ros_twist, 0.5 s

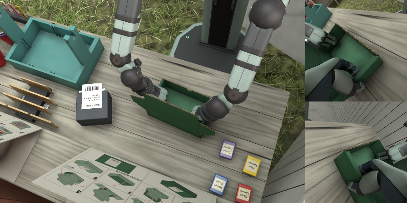R 547 -96 28, 3 -17 -99, -15 97 -17, 5, tips 13 27 104, 20 46 105, 6 43 104, -9 37 47. L 569 102 33, 2 34 -94, 8 94 35, 12, tips 13 -25 103, 19 -50 104, 5 -50 103, -8 -34 50. Base. Camera 920 149 1111, -30 -22 -93, -36 93 -10

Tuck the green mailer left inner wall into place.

right_twist: {linear: {x: 0.000, y: 0.001, z: 0.000}, angular: {x: 0.00, y: 0.00, z: 0.00}}
right_gripper: {position: 0.000}
right_thumb: {thumb_x: 0.000, thumb_y: 0.000, thumb_z: 0.000}
right_index: {index_x: 0.000, index_y: 0.000, index_z: 0.000}
right_middle: {middle_x: 0.000, middle_y: 0.000, middle_z: 0.000}
right_ring: {ring_x: 0.000, ring_y: 0.000, ring_z: 0.000}
left_twist: {linear: {x: 0.007, y: 0.010, z: 0.004}, angular: {x: -0.40, y: -0.34, z: -0.08}}
left_gripper: {position: 0.001}
left_thumb: {thumb_x: -0.001, thumb_y: 0.005, thumb_z: 0.002}
left_index: {index_x: 0.000, index_y: 0.004, index_z: -0.001}
left_middle: {middle_x: 0.000, middle_y: 0.004, middle_z: 0.000}
left_ring: {ring_x: 0.000, ring_y: -0.002, ring_z: -0.002}
cmd_vel: {linear: {x: 0.000, y: 0.000}, angular: {z: 0.000}}
